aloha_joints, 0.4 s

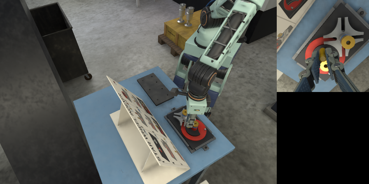R joints -44 42 -40 96 32 54 53, 531 144 975, 0 0 -100, -87 -49 0, 15. Torso joints 411. Base. Camera 961 246 1655, -49 -43 -76, -59 80 -7
[-0.772, 0.730, -0.695, 1.675, 0.560, 0.944, 0.922, 0.11, 0.411, 0.000, 0.000, 0.000]

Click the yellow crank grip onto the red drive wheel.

[-0.760, 0.754, -0.677, 1.683, 0.577, 0.913, 0.910, 0.00, 0.411, 0.000, 0.000, 0.000]
